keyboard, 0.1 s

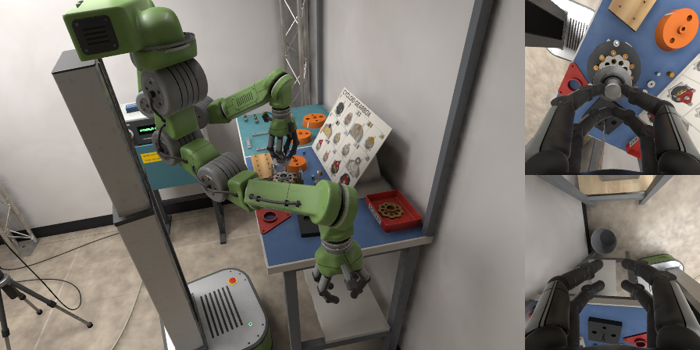R 110 628 454, 10 99 2, -98 10 -15, 25, tips 18 -20 146, 18 21 147, -18 21 147, -18 -20 147. L 16 577 966, 0 100 -1, 76 1 66, 18, tips 18 17 146, 18 -17 146, -18 -6 142, -18 6 142. Base. Camera 759, -6 56 83, 99 11 0

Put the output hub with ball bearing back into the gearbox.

L> d1 f8 x15
